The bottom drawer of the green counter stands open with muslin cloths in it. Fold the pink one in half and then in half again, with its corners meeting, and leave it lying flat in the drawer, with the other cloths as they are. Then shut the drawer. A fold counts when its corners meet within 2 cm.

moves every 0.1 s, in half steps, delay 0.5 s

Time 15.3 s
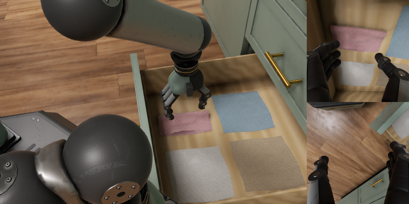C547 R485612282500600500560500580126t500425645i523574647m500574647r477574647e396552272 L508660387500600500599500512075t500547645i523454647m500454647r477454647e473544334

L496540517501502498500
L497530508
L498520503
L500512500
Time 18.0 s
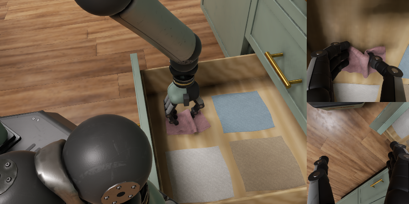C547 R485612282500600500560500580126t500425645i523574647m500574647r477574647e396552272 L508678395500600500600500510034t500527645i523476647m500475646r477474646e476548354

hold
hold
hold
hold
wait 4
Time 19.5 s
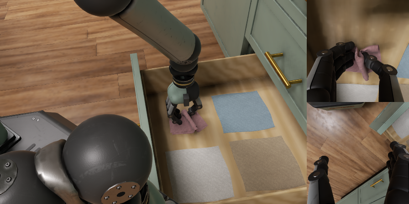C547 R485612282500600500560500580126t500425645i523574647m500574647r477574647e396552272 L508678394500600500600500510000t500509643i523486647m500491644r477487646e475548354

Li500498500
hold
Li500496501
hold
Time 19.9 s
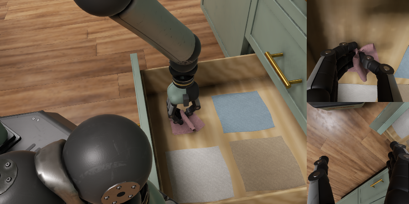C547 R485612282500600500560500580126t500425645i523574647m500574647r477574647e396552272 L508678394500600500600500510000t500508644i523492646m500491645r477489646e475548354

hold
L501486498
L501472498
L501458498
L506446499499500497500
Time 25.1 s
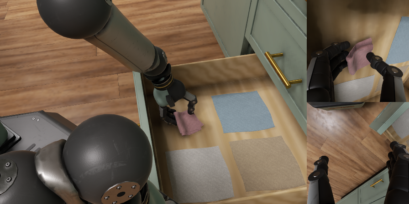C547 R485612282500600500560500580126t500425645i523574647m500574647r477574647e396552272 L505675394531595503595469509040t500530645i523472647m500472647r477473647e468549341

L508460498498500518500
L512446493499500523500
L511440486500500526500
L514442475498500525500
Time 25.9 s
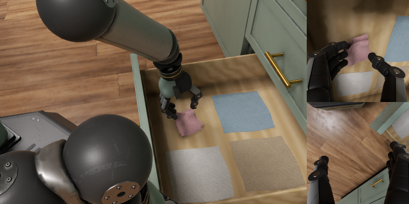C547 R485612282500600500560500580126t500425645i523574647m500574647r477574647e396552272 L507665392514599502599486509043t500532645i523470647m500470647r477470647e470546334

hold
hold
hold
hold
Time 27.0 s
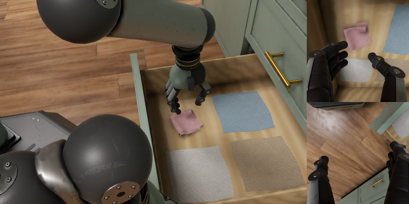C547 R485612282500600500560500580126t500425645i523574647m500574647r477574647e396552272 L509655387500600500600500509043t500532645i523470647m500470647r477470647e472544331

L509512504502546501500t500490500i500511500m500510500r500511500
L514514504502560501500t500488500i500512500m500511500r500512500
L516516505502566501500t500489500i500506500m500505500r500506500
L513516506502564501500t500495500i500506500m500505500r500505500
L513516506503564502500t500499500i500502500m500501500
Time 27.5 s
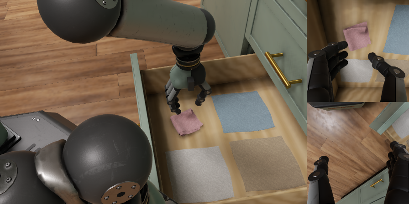C547 R485612282500600500560500580126t500425645i523574647m500574647r477574647e396552272 L510656387500600500600500505043t500531645i523471647m500471647r477471647e472544332

L515518507503566502500t500495498i500505499m500504499r500505499
L515518507502566501500t500499500i500501500m500502500r500501500
L513516506502564501500t500497499i500502499r500502499
L513516506502564501500t500494498i500503499m500503499r500503499
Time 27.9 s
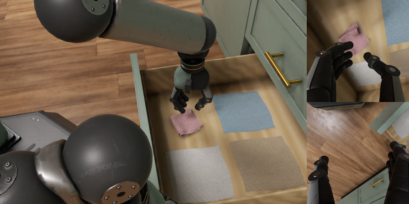C547 R485612282500600500560500580126t500425645i523574647m500574647r477574647e396552272 L513660388499600501591502459019t500519645i523483647m500482647r477483647e467548339

L513516506501562503500t500500501i500499500m500501500r500499500
L512514508502556501500t500501501
L509510504500546500500
L507506504500536500500
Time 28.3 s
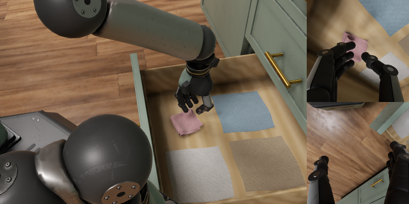C547 R485612282500600500560500580126t500425645i523574647m500574647r477574647e396552272 L517664390499600504560504420014t500516644i523486647m500485646r477486647e464551347

L505504503500526500500
L503502502500514500500
L502500501
L500498500
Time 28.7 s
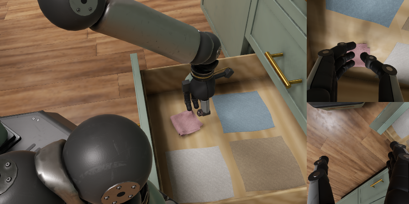C547 R485612282500600500560500580126t500425645i523574647m500574647r477574647e396552272 L520667391499600505524505403011t500515644i523486646m500486646r477487646e463552352

hold
hold
hold
hold
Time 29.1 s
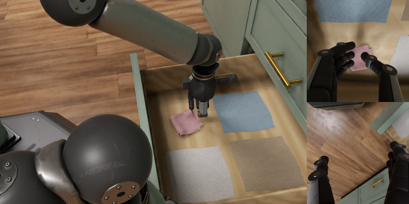C547 R485612282500600500560500580126t500425645i523574647m500574647r477574647e396552272 L521669392499600505504505400012t500516645i523486646m500485647r477486646e463552356

L501496498
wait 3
L500510500503500499500
L503522499504500500500
L503528499504500500500
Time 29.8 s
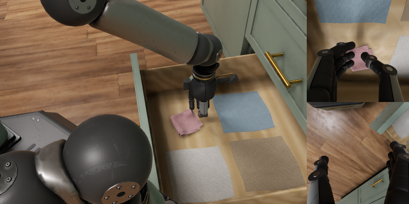C547 R485612282500600500560500580126t500425645i523574647m500574647r477574647e396552272 L521668392500600505504505400012t500516645i523486646m500485647r477486646e463552355

L503530502504500500500
L500526500503500499500
L500516500
L497512501
L499508502
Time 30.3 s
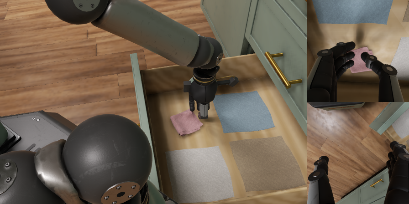C547 R485612282500600500560500580126t500425645i523574647m500574647r477574647e396552272 L522672391499600507504507400012t500516645i523486646m500485647r477486646e467552358

hold
hold
Lt500502501
hold
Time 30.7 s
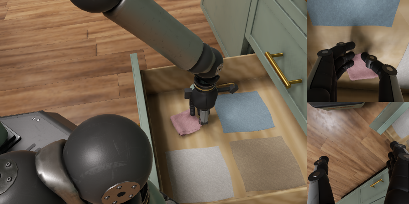C547 R485612282500600500560500580126t500425645i523574647m500574647r477574647e396552272 L522677391499600509504509400012t500516645i523486646m500485647r477486646e472550362

Li500490500m500491500r500490500
hold
Lm500491500
hold
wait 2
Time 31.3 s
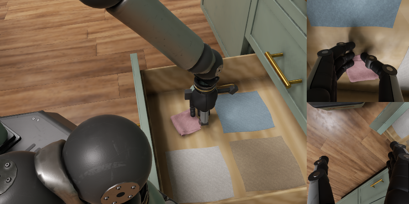C547 R485612282500600500560500580126t500425645i523574647m500574647r477574647e396552272 L522678391500600508504508400012t500515644i523485646m500485647r477485647e473550363

hold
hold
hold
hold
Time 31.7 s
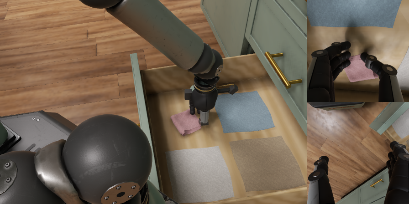C547 R485612282500600500560500580126t500425645i523574647m500574647r477574647e396552272 L522678391500600508504508400021t500515644i523476647m500476647r477476647e473550363

L497496501
L498490499
L499480497
L499470497
L495466497
L492464497
L491466499
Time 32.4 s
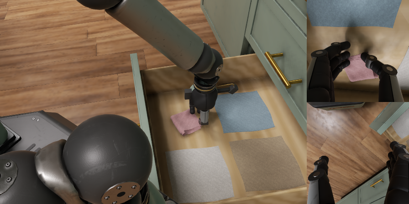C547 R485612282500600500560500580126t500425645i523574647m500574647r477574647e396552272 L522677391499600508504508400023t500516645i523476647m500475647r477476647e472550362

L492472497
L496484500
L498494499
hold
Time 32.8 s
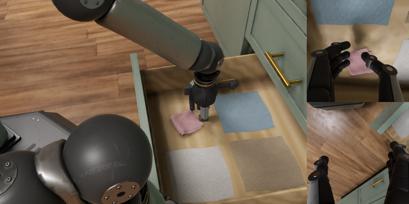C547 R485612282500600500560500580126t500425645i523574647m500574647r477574647e396552272 L521670391499600509504509400023t500516645i523476647m500475647r477476647e465552356

hold
L502504501i500502500m500502500r500502500
L503510502498502499500i500505500m500505500r500505500
L504514500
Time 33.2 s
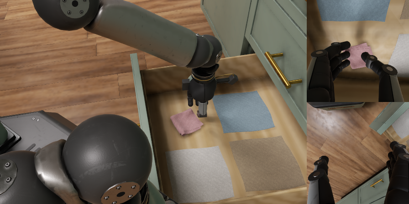C547 R485612282500600500560500580126t500425645i523574647m500574647r477574647e396552272 L520667391499600509504509400023t500516645i523476647m500475647r477476647e461553353

L504518500498502499500i500505500m500505500r500505500
L505518503497502501500i500505500m500505500r500505500
L505518503497504501500i500505500m500505500r500505500
L503520502t500498499i500501500m500501500r500501500
L502520501t500494498i500502499m500502499r500502499
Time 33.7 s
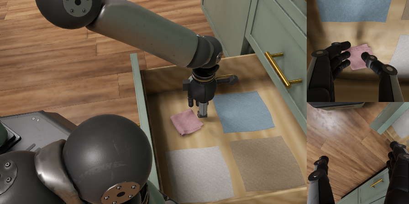C547 R485612282500600500560500580126t500425645i523574647m500574647r477574647e396552272 L521669391500600508503508400021t500516645i523478647m500478647r477478647e463552355

L502516501t500499500i500501500m500501500r500501500
L500514500t500501500i500502500m500502500r500502500
L497512501
L498508503
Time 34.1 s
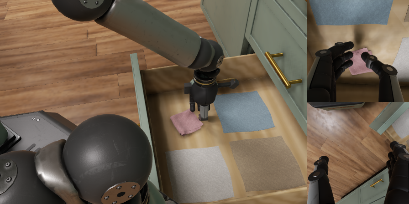C547 R485612282500600500560500580126t500425645i523574647m500574647r477574647e396552272 L522673391500600507501507400015t500516645i523484647m500483647r477484647e468551359

hold
Lt500502501
L497502501
hold
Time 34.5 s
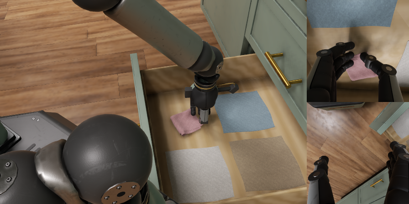C547 R485612282500600500560500580126t500425645i523574647m500574647r477574647e396552272 L523677391500600506501506400012t500514644i523485646m500484646r477485646e472550362

Lt500502502i500490500m500490500r500490500
hold
Li500490500m500490500r500490500
Li500491500m500491500r500491500
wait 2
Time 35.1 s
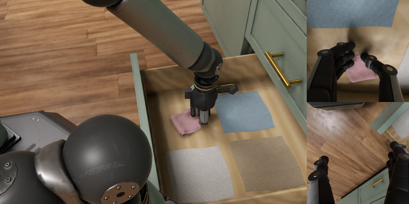C547 R485612282500600500560500580126t500425645i523574647m500574647r477574647e396552272 L523678391500600506501506400012t500515644i523485646m500485646r477485646e473550364

hold
hold
hold
hold
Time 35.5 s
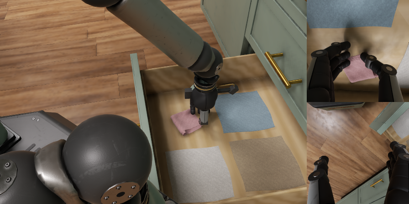C547 R485612282500600500560500580126t500425645i523574647m500574647r477574647e396552272 L523678391500600506501506400023t500514644i523474646m500473647r477474646e473550364

L497496501
L497490501
L498480499
L499470497500500500500
L493460496497496498500t500501500
L488454497494490498500
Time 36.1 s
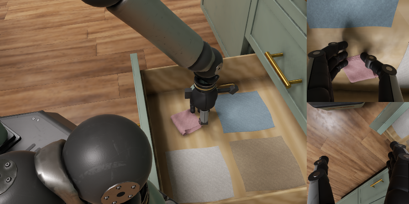C547 R485612282500600500560500580126t500425645i523574647m500574647r477574647e396552272 L523678391500600506501506400026t500515645i523471646m500471647r477471646e473550363

L483452496496488500500e455508471
L483454496496488500500
L483460496493488500500
L487468499496490500500
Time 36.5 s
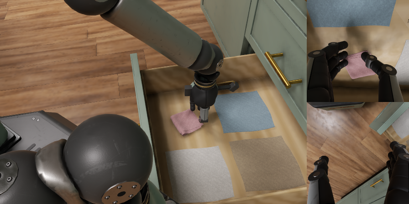C547 R485612282500600500560500580126t500425645i523574647m500574647r477574647e396552272 L522673391500600506501506400028t500516646i523471646m500471647r477471646e466552357

L491482499
hold
hold
hold
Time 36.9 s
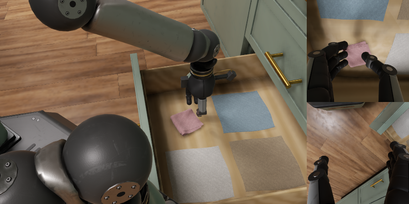C547 R485612282500600500560500580126t500425645i523574647m500574647r477574647e396552272 L519663391500600502510502401029t500517646i523471646m500470647r477471646e457553351

L500496500498500499500
hold
L500498500e518496490
L502498501e537490479
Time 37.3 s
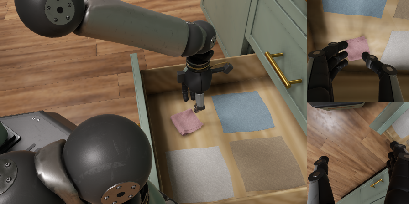C547 R485612282500600500560500580126t500425645i523574647m500574647r477574647e396552272 L517660391500600501514501401029t500517646i523471646m500470647r477471646e456553350

Le545486474
L500498500e545484479
L502496501e546484480
Le547482483
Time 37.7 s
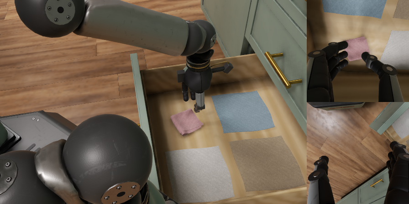C547 R485612282500600500560500580126t500425645i523574647m500574647r477574647e396552272 L517660391500600500514500401029t500517646i523471646m500470647r477471646e457553349

Le549480484
L500498500e551476488
L502498501t500502500i500504500m500504500r500503500e550476492
L497484501500490500500t500510499e539478484
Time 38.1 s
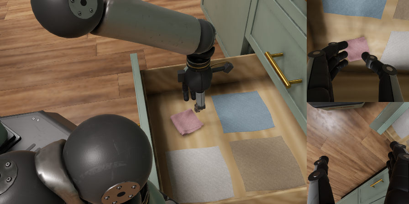C547 R485612282500600500560500580126t500425645i523574647m500574647r477574647e396552272 L517660391500600500514500401029t500517646i523471646m500470647r477471646e466550344

L491462499500474500500t500513499i500500501m500501500r500500501e521480471
L484440499500456500500t500515499i500494500m500495500r500495500e513478458
L478424498500444500500t500514500i500491500m500491500r500491500
L475416498500438500500t500514500i500489500m500488500r500489500
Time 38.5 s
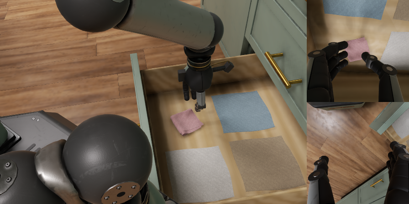C547 R485612282500600500560500580126t500425645i523574647m500574647r477574647e396552272 L517660391500600500513500401029t500517646i523471646m500471647r477471646e477545341

L473416497500436500500t500513500i500488500m500488500r500488500
L462424497498436499500t500512500i500489500m500489500r500489500
L444438495497434501500r500493500
L423460493497440501500e507474467
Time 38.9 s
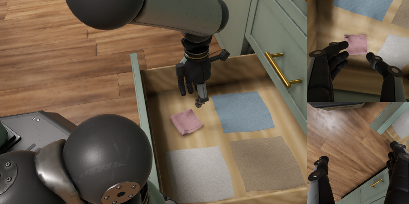C547 R485612282500600500560500580126t500425645i523574647m500574647r477574647e396552272 L514649391500600500542500409044t500531645i523469647m500469647r477469647e481540332

L406482491499448502500e499478468
L393496488500452500500e486488470
L392502487500452500500
L392504490500454500500
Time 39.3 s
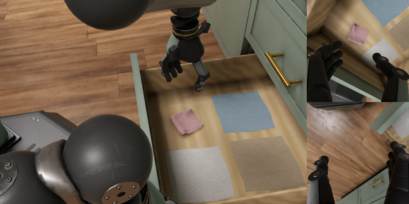C547 R485612282500600500560500580126t500425645i523574647m500574647r477574647e396552272 L505633389501600500580500440070t500544645i523456647m500457647r477456647e484533323

L392504490498454499500
L395510489498456499500
L403522492500460500500
L431538493500470500500e502506511
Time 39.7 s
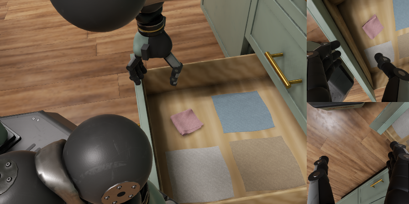C547 R485612282500600500560500580126t500425645i523574647m500574647r477574647e396552272 L485630387500600500595500469073t500546645i523455647m500455647r477456647e482530317

L463554495499484502500e478518508
L485560497e465524506
L496558500500498500500e470522509
L500540500e483514508
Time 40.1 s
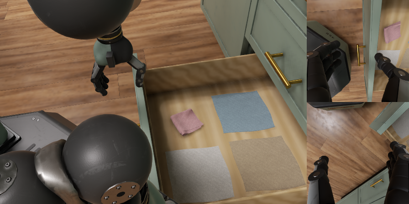C547 R485612282500600500560500580126t500425645i523574647m500574647r477574647e396552272 L460633385501600500600499506073t500546645i523455647m500455647r477456647e480530314

L500516500
hold
hold
hold
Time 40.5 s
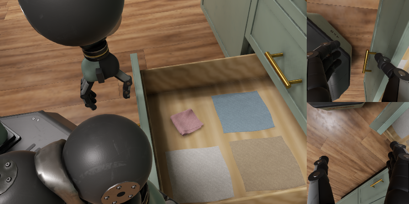C547 R485612282500600500560500580126t500425645i523574647m500574647r477574647e396552272 L455645384500600499599500514073t500547645i523455647m500455647r477455647e475534316

L512498500
L527498503
L541500507501500498500
L551502509502500494500
L570504510501500487500
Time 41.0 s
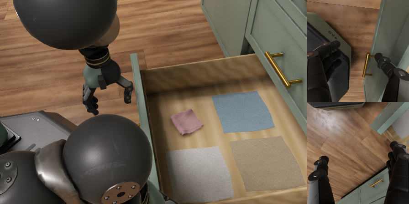C547 R485612282500600500560500580126t500425645i523574647m500574647r477574647e396552272 L455647384500600500599500514073t500547645i523455647m500455647r477455647e474535317

L581506512502500482500
L587508513504500479500t500503500
L588508514502500478500t500504500e515498510
L588506514502500478500e503504509
